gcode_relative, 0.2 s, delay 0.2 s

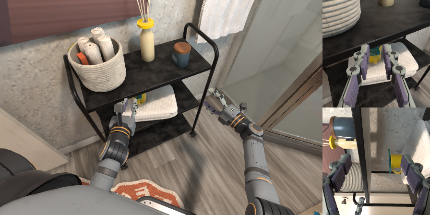R 639 -22 702, 55 84 0, 0 0 -100, 84. L 451 267 769, 94 26 -23, 27 -96 0, 24. Head 19 54. Camera 122 24 1280, 55 19 -81, 33 -95 0

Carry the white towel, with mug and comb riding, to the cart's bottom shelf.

T1 G91 G1 X-0.5 Y-0.2 Z-17.9
T2 G91 G1 X0.2 Y-0.2 Z-17.8
